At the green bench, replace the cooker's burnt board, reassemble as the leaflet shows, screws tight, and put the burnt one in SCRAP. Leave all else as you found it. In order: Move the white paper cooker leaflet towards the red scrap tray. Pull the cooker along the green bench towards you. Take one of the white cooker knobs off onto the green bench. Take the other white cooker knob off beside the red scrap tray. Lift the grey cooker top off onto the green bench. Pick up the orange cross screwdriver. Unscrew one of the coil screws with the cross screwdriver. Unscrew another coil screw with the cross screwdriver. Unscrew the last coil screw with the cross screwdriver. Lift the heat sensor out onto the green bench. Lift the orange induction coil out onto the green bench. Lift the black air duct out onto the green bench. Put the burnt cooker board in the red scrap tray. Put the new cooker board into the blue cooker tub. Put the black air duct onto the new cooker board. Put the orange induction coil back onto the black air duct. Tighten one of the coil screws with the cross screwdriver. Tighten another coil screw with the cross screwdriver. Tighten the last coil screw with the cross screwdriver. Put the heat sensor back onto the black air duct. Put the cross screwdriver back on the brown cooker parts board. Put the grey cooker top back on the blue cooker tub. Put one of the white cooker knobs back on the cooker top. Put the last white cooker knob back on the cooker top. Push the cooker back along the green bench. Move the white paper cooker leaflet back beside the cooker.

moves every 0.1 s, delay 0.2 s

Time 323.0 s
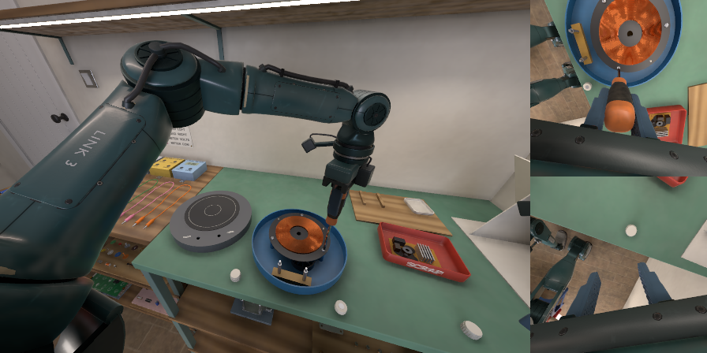C531 R601579280500600500594500534054e632541214 L540569328500600500566500575029e466505315

L500505499499546500500e497510507
L499505500499558500500e496512508
L499505500499560500500e496513508
L499505500499560500500e496514508
L499505500499561500500e496514507
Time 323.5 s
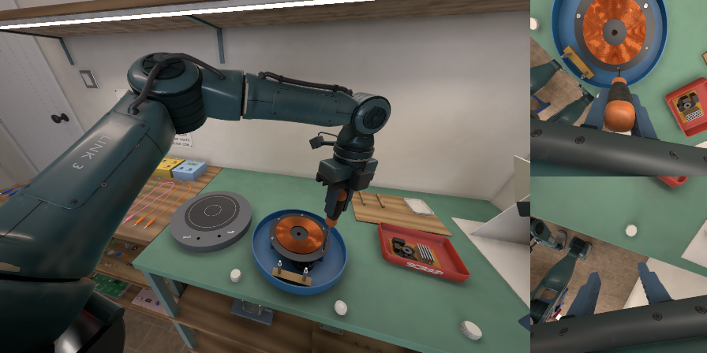C531 R601579280500600500594500534054e632542214 L539570328500600500598500519029e465510318

L499505501499561500500e497514507
L499505501499561500500e497514507
L499505501499561500500e498512506
L500505501499562500500e498512505
L500504501499561500500e499512505
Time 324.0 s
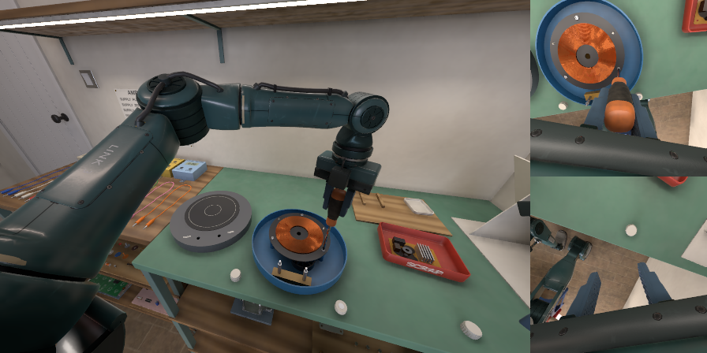C531 R601579280500600500594500534054e633542214 L539570328500600500563501422029e464516321

L500504502499561500500e499513505
L500504501499561500500e499511504
L501504501499560500500e500511504
L501504501499561500500e500509503
L501504501499562500500
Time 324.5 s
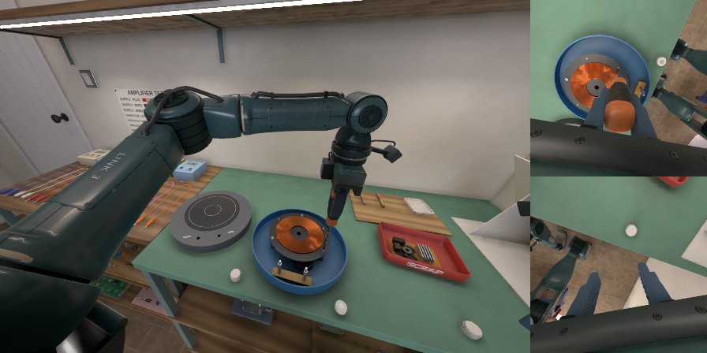C531 R601579280500600500594500534054e632541214 L539570329500600500460500408029e464520323

L501504501499561500500
L501504501499560500500e501510503
L501504501499560500500e500508502
L502504500499561500500e501506501
L502504500499562500500
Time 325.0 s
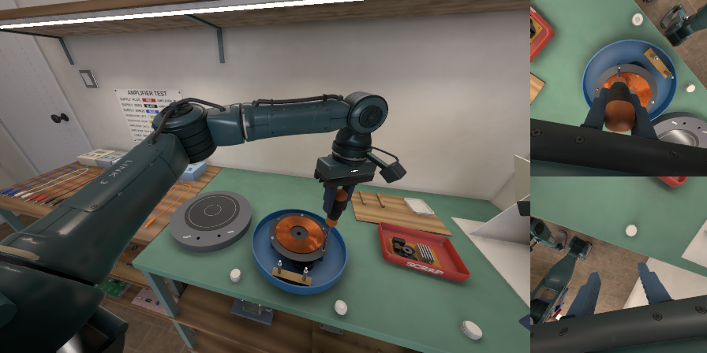C531 R601579280500600500594500534054e632542214 L539570329500600500402500483029e465524324

L502504500499557500500
L501500500500537499500
L500497500500511499500
L500495500500479499500e498494499
L500496500500454500500e498491498
